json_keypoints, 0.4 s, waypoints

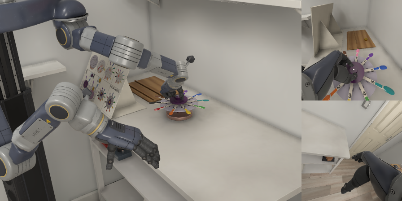R 568 -70 1009, 1 13 -99, 77 63 9, 96, tips 15 -12 123, 21 106 124, 4 106 125, -13 107 122, -28 104 102. L 301 555 894, 7 50 -86, 99 -15 0, 11, tips 16 -29 125, 15 -67 125, 7 -44 67, -10 -42 60, -22 -40 54. Base. Camera 1067 -600 1496, -57 71 -41, 80 60 -7
{"right": {"points": [566.7, -84.9, 1128.5, 523.1, -106.3, 1004.4, 612.4, -33.0, 1014.5], "thumb": [14.9, -12.0, 123.1], "index": [21.1, 105.6, 124.2], "middle": [3.9, 106.3, 125.3], "ring": [-12.6, 106.7, 121.6], "little": [-28.1, 104.4, 102.2]}, "left": {"points": [292.2, 495.5, 997.8, 316.5, 553.1, 894.2, 285.7, 557.7, 894.2], "thumb": [15.5, -29.3, 124.6], "index": [15.0, -66.9, 125.4], "middle": [6.8, -44.0, 67.3], "ring": [-9.8, -41.6, 59.5], "little": [-21.7, -40.0, 54.2]}, "base": [0.0, 0.0, 0.000]}

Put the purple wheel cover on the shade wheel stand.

{"right": {"points": [567.0, -84.0, 1128.2, 523.5, -105.4, 1004.1, 612.8, -32.1, 1014.3]}, "left": {"points": [292.3, 497.1, 993.6, 310.9, 555.3, 889.8, 291.1, 558.2, 889.8], "thumb": [16.4, -33.3, 123.5], "index": [15.4, -62.1, 124.4], "middle": [6.8, -44.1, 67.5], "ring": [-9.8, -41.6, 60.5], "little": [-21.0, -40.8, 53.5]}}
